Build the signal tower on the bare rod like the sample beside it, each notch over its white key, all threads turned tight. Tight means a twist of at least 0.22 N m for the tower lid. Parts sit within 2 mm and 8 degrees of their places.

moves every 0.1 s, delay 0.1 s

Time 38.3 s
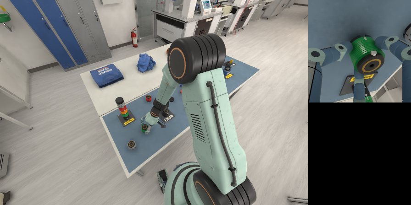C552 R485668326463591484416460463045t500479648i531517649m469517649e523532305

R521448513499504500500
R524448515499505500500
R525450517500506500500
R526450518500506500500
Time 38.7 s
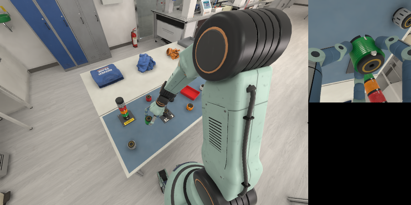C552 R494646331462591486415459468045t500479648i531517649m469517649e533519292

R526450519499506499500
R526452522499507499500
R526454524499507500500
R527459527499506500500
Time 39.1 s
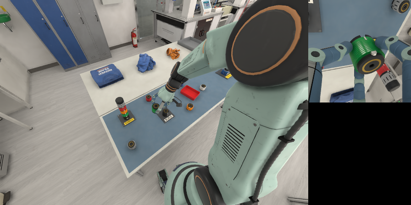C552 R505624339461592489411460477045t500479648i531517649m469517649e540512280

R529464530500505500500
R527475529500504500500
R525484526500503500500
R520491521500502500500
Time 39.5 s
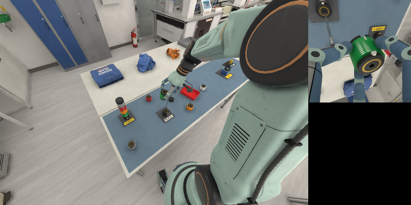C552 R517608351460591492410459484045t500479648i531517649m469517649e544512280

R514496514
R507498507500501500500
R501500502
hold
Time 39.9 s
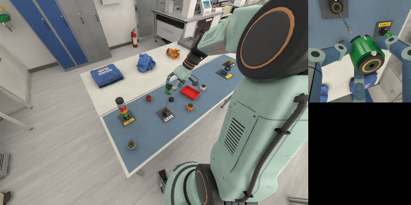C552 R524605358460591492410459486045t500479648i531517649m469517649e545514284

hold
R500505500
R500511501500500499500
R500519502500499498500
